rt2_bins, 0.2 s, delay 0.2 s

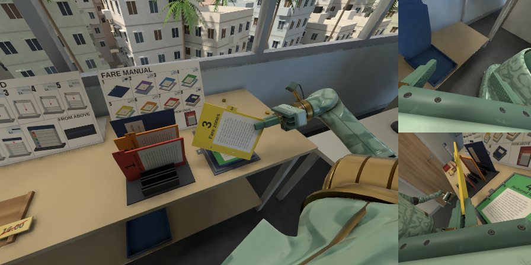R 346 -426 981, 45 84 -29, 74 -54 -41, 5. L 361 246 615, 21 -85 -48, -97 -25 1, 110. Base. Head -37 43. Camera 163 -50 1302, 58 -44 -69, -61 -80 0

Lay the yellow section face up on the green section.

0 129 122 119 156 144 106 255 128 128 128 128 128 128 0 128 128 128 128 128
